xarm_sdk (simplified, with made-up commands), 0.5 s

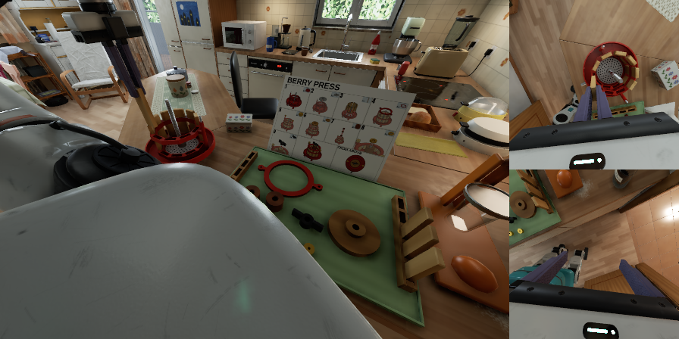R 330 -280 347, 0 0 -100, 0 -100 0, 128. L 104 671 288, 0 0 -100, 90 44 0, 11. Base. Head 58 44. Camera 114 70 471, 38 61 -69, 85 -53 0
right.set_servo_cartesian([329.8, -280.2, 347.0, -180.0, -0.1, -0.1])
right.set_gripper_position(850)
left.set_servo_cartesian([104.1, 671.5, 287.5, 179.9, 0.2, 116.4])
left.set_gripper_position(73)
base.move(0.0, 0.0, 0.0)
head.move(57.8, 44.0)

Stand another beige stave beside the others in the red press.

right.set_servo_cartesian([329.6, -280.4, 347.0, -180.0, -0.1, -0.1])
left.set_servo_cartesian([104.1, 671.2, 255.6, 180.0, 0.2, 116.4])
left.set_gripper_position(0)
head.move(57.7, 44.0)
